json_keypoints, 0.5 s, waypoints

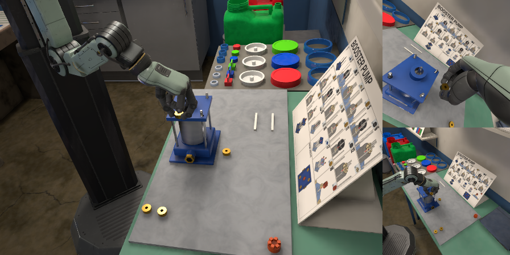R 484 217 1029, 0 0 -100, 65 76 0, 17, tips 19 38 148, 30 73 150, 8 74 149, -13 52 68. Base. Camera 1186 -53 1548, -73 31 -61, 48 87 -13
{"arm": {"points": [483.0, 217.1, 1149.1, 471.6, 202.6, 1029.1, 495.5, 230.8, 1029.1], "thumb": [19.5, 37.6, 148.0], "index": [30.4, 73.1, 149.8], "middle": [8.2, 74.1, 149.5], "ring": [-13.4, 52.2, 67.7]}, "base": [0.0, 0.0, 0.000]}

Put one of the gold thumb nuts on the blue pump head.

{"arm": {"points": [432.2, 314.4, 1178.5, 425.1, 306.6, 1058.4, 439.0, 322.7, 1058.5], "thumb": [21.7, 59.4, 140.1], "index": [28.4, 60.7, 145.6], "middle": [7.7, 63.0, 144.4], "ring": [-13.4, 52.3, 67.7]}}
